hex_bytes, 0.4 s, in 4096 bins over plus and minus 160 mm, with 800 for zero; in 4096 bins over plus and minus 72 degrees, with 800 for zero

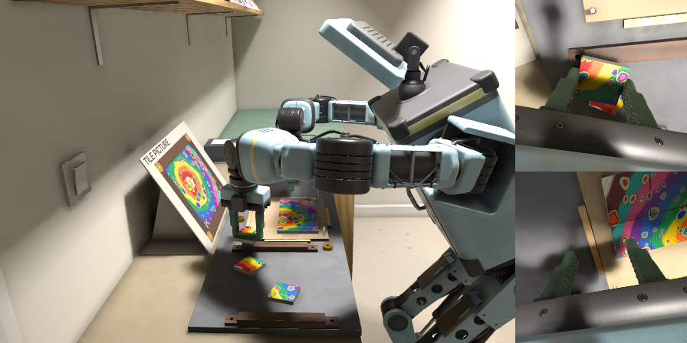R 83 486 1253, -3 99 -12, -9 -12 -99, 63. L -49 484 931, 0 100 0, 92 0 -40, 54. Base. Camera 558, -2 33 94, 100 5 0

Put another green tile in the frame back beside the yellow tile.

8B436C77084180B8026DDACF7D28098017FCBB299F800800800
